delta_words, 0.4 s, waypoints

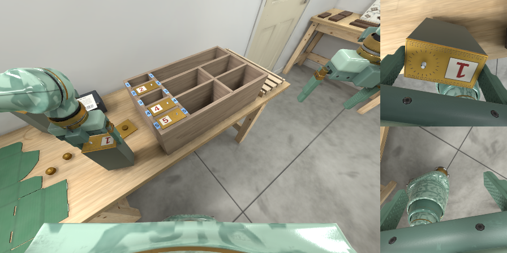R 372 262 275, -1 100 0, 98 1 -21, 110. L -278 377 204, 0 100 0, 98 0 21, 98. Base. Head 0 54. Camera 546, 0 81 58, 100 0 0

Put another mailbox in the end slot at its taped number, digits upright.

R right 0 L right 1 up 162 tipaway 0 close 10 B500500500
